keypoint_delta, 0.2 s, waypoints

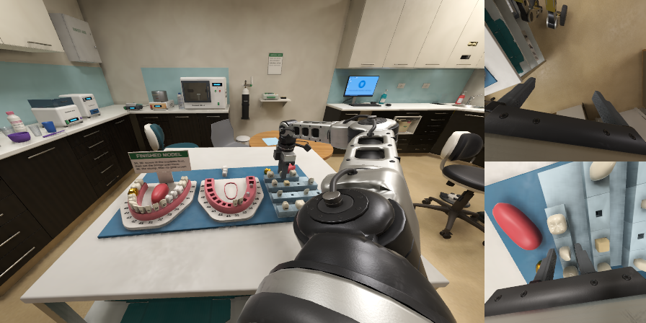R 178 386 615, -1 100 5, 11 5 -99, 36. L -444 46 -166, 0 100 0, -53 0 -85, 110. Base. Head -58 28. Camera 1287, 0 47 88, 100 0 0

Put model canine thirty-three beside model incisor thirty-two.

R500500500504502464496498536 B500500500 E500500
